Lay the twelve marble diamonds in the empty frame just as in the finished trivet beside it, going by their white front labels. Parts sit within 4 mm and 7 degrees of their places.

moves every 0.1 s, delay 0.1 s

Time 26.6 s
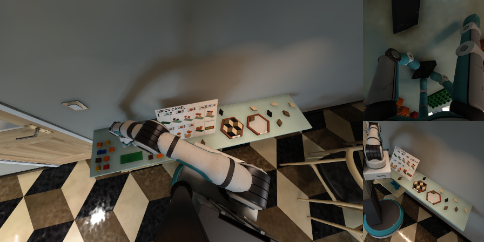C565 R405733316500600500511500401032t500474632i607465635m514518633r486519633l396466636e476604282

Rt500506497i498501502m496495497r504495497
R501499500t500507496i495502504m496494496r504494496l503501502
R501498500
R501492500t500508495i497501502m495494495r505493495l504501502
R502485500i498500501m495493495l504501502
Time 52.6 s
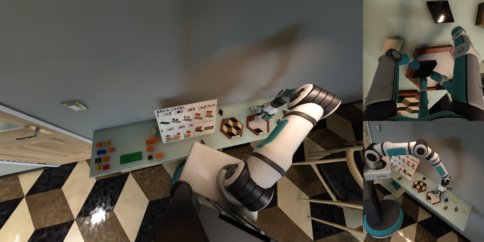C565 R662721364500600500472500404031t500474633i589471645m514519633r487518633l411471645e610591307

R499508497501499500500
R499512498
R500513499
R500512499r507489492
R500510499
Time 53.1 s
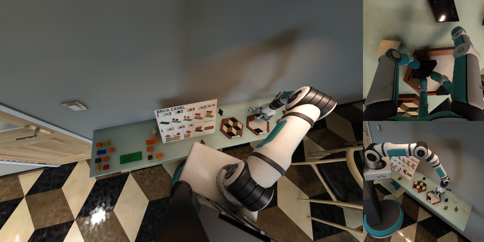C565 R662725364500600500473500404031t500474633i589471645m514519633r487518633l411471645e611594307

R499508499
R499506499
R500503500
R500501501t500510493m495492494r505492494
R500500501t500504498m498497498r502497498
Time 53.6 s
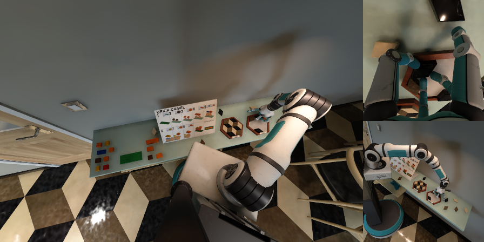C565 R662730364500600501473501404031t500474633i589471645m514519633r486518633l411471645e612597308

R499501500t500499500m500501500r500501500
hold
Rt500498500m501501500r499501500
R500499499m501501500r499501500
Rt500497500i509497495m503504500r497504500l491497495
Rt500494500i513496492m504506499r495506499l487496492
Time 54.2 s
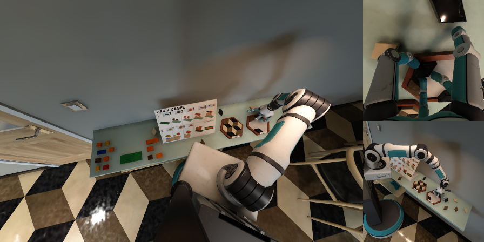C565 R662731364500600501473501404034t500472633i590471645m514520633r486519634l411471645e612598308

Rt500495500i516495489m504506499r496506499l487496492
Rt500497500i513496491l488496492
R499498499i510497492l491497494
R499493499i507498494l492498494
R499485499i505499496l493498494
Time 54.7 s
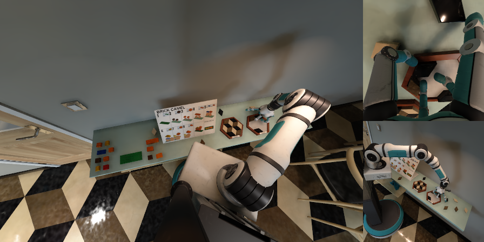C565 R662730364500600501473501404048t500467633i609465633m519526632r481526633l393465634e612598308

R493477498500494500500
R485471496500487500500
R472466494499478500500
R461464492499472501500
R453463490500469501500
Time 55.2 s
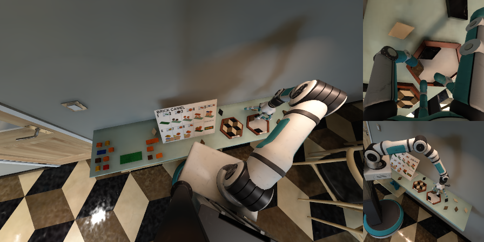C565 R656718363500600500491500400048t500467633i613464629m519526632r481526633l388464629e607585307

R448463489500468500500
R445464488500468500500
R444466488499469501500
R444466488499469501500
R444466489500468501500
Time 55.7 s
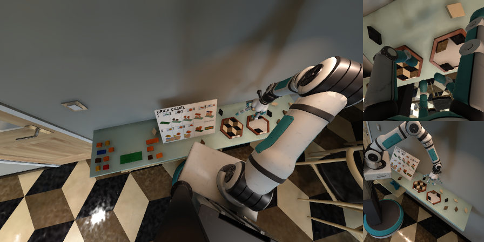C565 R626697357500600500553500415048t500467633i613464629m519526632r481526633l387464629e591560301

R444466488500468501500
R444466488499468501500
R445466488499469501500
R445466489500469501500
R444467488500468501500
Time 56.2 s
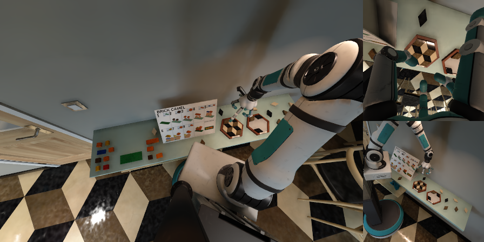C565 R596680351500600500591500459048t500467633i613464629m519526632r481526633l387464629e573542289

R443467488500468501500
R443469487500469501500
R442472486500469501500
R441477484499468501500
R439482483499468501500
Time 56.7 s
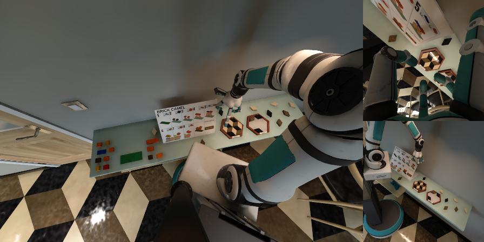C565 R568665346500600501599500511048t500467633i613464629m519526632r481526633l387464629e558532272

R438491481500468501500
R438498479500468501500
R439505478500469501500
R439509479500469501500
R438510480499468501500
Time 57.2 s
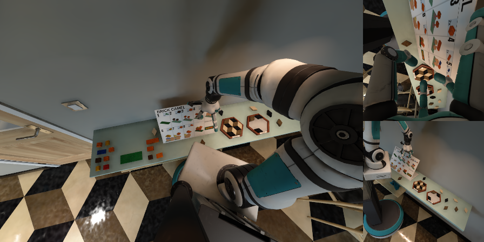C565 R536662336500600500576499565048t500467633i613464629m519526632r481526633l387464629e551529262

R437508481499468501500
R436506483500468501500
R436504484500468501500
R435502485500469501500
R435501485500469501500
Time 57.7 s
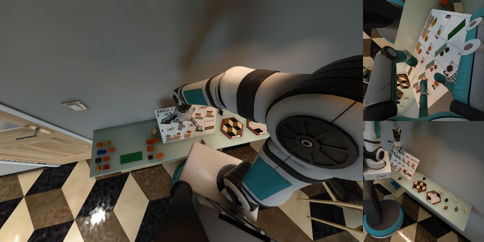C565 R499666325501600500521500598048t500467633i613464629m519526632r481526633l387464629e541531265

R435501486499468501500
R435501486499468501500
R434500487500468501500
R434500487500468502500
R436504486499468501500
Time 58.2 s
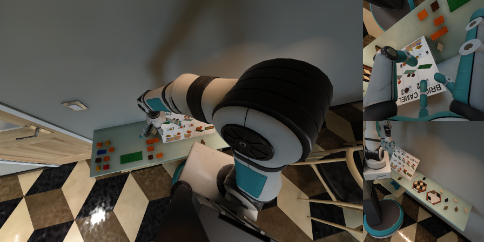C565 R464666318501600500463500593048t500467633i613464629m519526632r481526633l387464629e526536269

R437509487500469501500
R442522488500469501500
R450535490500469501500
R467549494497468503500
R483558499495469505500
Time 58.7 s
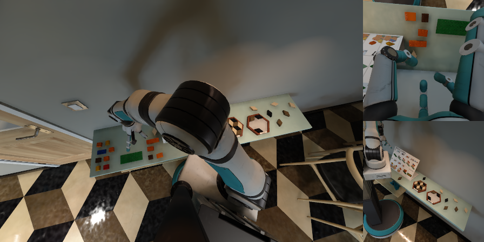C565 R434678312500600500418501557048t500467633i613464629m519526632r481526633l387464629e505548273

R500563503494473507500
R510563505494478507500
R514558506494487506500
R514550505493495505500
R511537504493499505500
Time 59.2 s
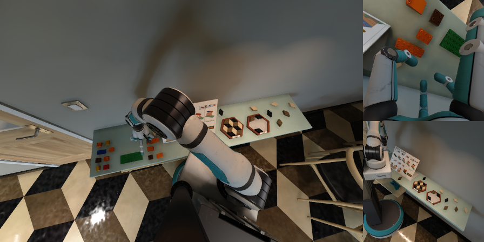C565 R435710313493599487402496521048t500467633i613464629m519526632r481526633l387464629e493567284

R509525503493500505500
R505513501
hold
R500499499500500501500
hold
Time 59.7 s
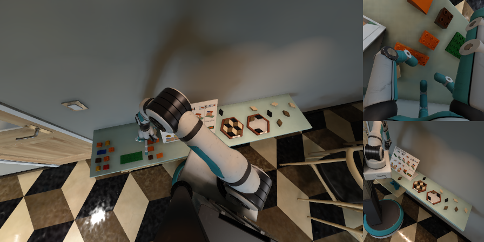C565 R437720314488597479403492521048t500467633i613464629m519526632r481526633l387464629e492575291

hold
hold
hold
R502499499
hold
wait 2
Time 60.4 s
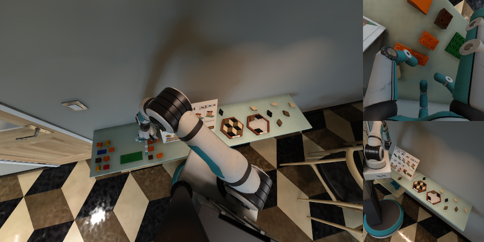C565 R438720314487597479403492521048t500467633i613464629m519526632r481526633l387464629e492575292

R501506500500500499500
R502513500
R502516499
R501514499
R501511499
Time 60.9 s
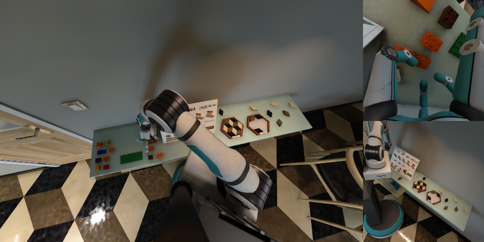C565 R438725314488597479403493521048t500467633i613464629m519526632r481526633l387464629e491578293

R501508499
R501505499
R500503499
R497500496
R494499493
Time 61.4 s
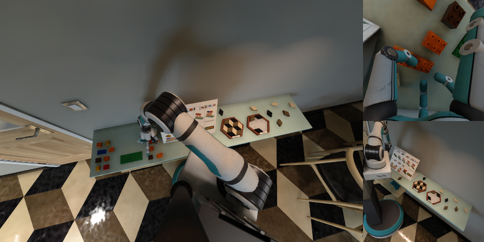C565 R438729313488597479403493521048t500467633i613464629m519526632r481526633l387464629e490582294

R490499490
R488499488
R489499489l501500501
R491499491
hold
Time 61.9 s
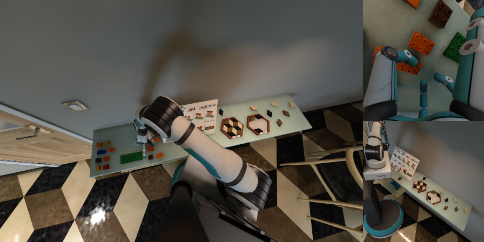C565 R432729309488597479402493521048t500467633i613464629m519526632r481526633l387463629e487583290

R499498499
R502495500
R503491501
R502488500503500498500l499500500
R501486501506499497500
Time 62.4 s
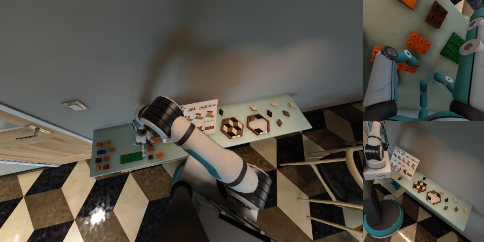C565 R431727308488597479403493521048t500467633i613464629m519526632r481526633l388463629e487581289

R504486508507496497500
R508487516508493497500
R511492523508489497500
R512496526508485497500
R513500527508483497500
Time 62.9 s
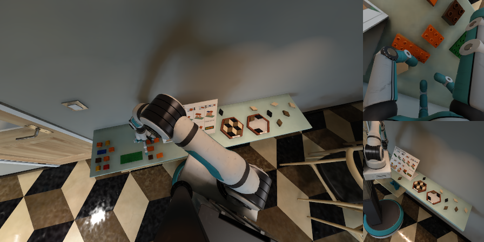C565 R434721315495599491401496510048t500467633i613464629m519526632r481526633l389464631e489576288

R513501526507483497500l498499498
R511501523505486498500
R508501518502491499500
R505500510501495500500
hold
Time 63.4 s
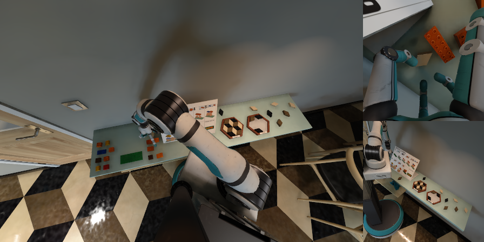C565 R440722328500600500401500483048t500467633i613464629m519526632r481526633l387463629e490578291

R501499499500500500500
hold
hold
R503506498500498500500
R504513498500496500500
R503518498500496500500
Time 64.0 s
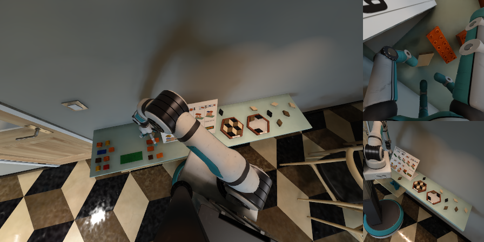C565 R441723329500600500402500481048t500467633i613464629m519526632r481526633l387463629e490578292

R501519499
R501516499
R501512499
R501508499
R500504500
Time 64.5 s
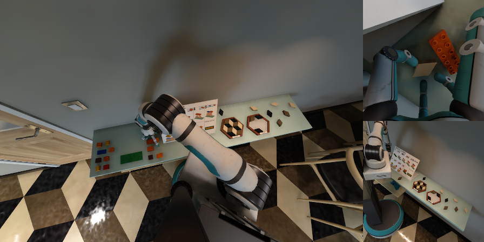C565 R441732328500600500403500477048t500467633i613464629m519526632r481526633l387463629e488585294

hold
hold
Rt500502499m499498500r501499500
Rt500505499m497496500r503496500
hold
Rt500503500m497496500r503496500
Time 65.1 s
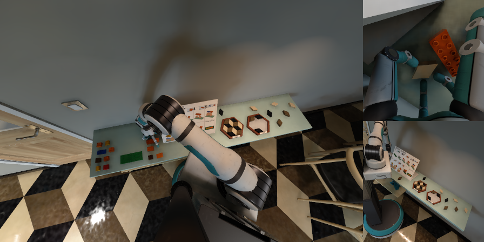C565 R441733328500600500403500478043t500470632i613464629m517524633r483524633l387463629e488586294

Rm497496500r503496500
Rt500501500m497496500r503496500
Rt500505500m497496500r503496500
Rt500505500m497496500r503496500
Rt500500499m500499500r500499500
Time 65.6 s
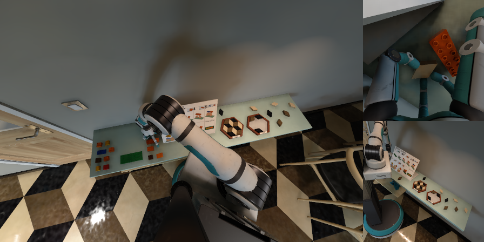C565 R441733328500600500403500478033t500474633i613464629m514519633r486519633l387463629e488586294

Rt500503497i499500501m498497497r502497497l502501502
R501501499i498500502l503501503
Rt500504499i497501503m497496498r503496498l503501503
Ri497501503m497496498r503496498l503501503
Rt500505499i497501503l503501502
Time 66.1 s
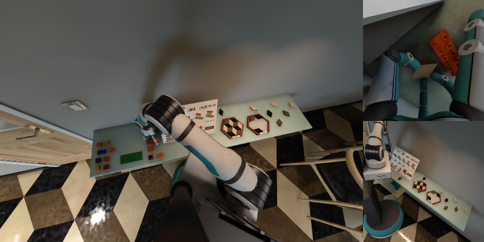C565 R441733328500600500403500478032t500474632i611464631m514519633r487519633l389464631e488586294

Rt500506498i497501502m496495497r504495497l503501502
R501499499
R501494499t500506497i498501502m496494496r504494496l506502504
R501486499t500507496i494502504r505494495
R501475499t500508495m495493495r505494495l505502504
R501466499i496501503r505493495l504501503
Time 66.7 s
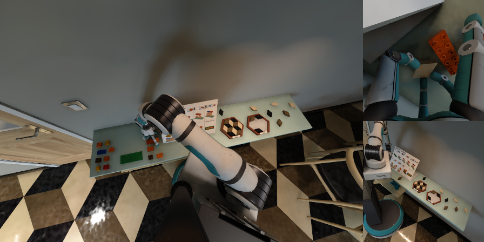C565 R441731328500600500403500477031t500474633i606466635m513519633r487518633l396466636e489584293

R500456497t500509494i495501503m494493494l504501503
R500448495i495501503m494492494r505492494l505501503
R500441494
R500438493t500511493i496502502r506492494l504501502
R501436493500500500500i496501502m494491493r507491493l504501502
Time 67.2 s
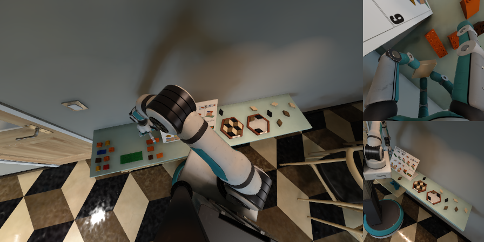C565 R441707326500600500403500478031t500474633i598468640m513519633r487518633l402468640e496566287

R504437493
R513439495t500512492i497501502m493490493l503502502
R524443499t500513491i497501502m492490492r507490492l503502502
R538452504i497501502l504502502
R549463507i497501502
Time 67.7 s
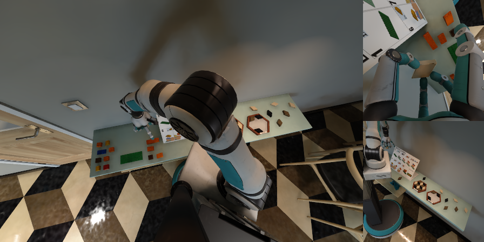C565 R444677324500600500403500477031t500474633i594469643m513519633r487518633l406469643e511547277

R557475510
R561484512
R562491513
R562495514
R563497514r508490492l501500501
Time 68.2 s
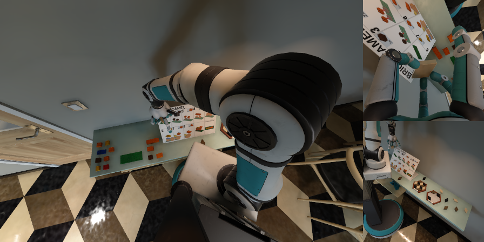C565 R475661329499600500403499477031t500474633i590470645m513519633r487518633l410471644e530535271

R563497514
R563497514501499499500
R563498514
R564499514
R564499514
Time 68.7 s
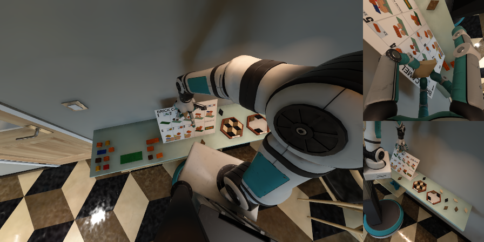C565 R508660337499600500403499477031t500474633i590470645m513519633r487518633l410471645e543531267

R563500514
R563501514
R563503513
R564505512
R564507512
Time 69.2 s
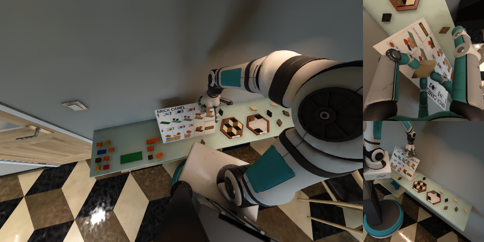C565 R541661344499600500403499477031t500474633i590470645m513519633r487518633l411471645e551531268

R563510512
R562515511
R561520509
R560525508
R558528507
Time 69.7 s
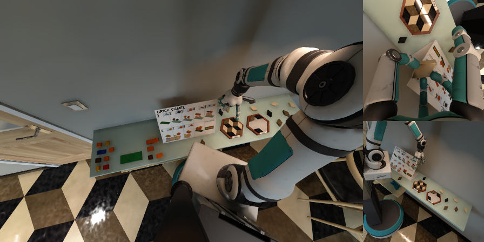C565 R574667350499600500403499477031t500474633i590470645m513519633r487518633l411471645e561534277

R557531506
R556532505
R555534504
R554535503
R554536503
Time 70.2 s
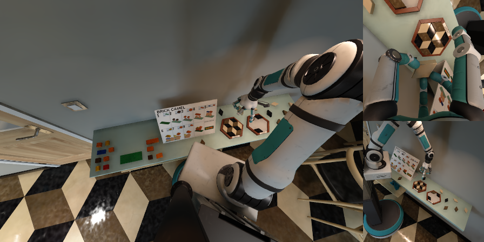C565 R603684353499600500403499477031t500474633i590470645m513519633r487518633l411471645e576545291

R554537503
R554537504
R554536504
R553536503t500514490m493489492r508491493
R551535503
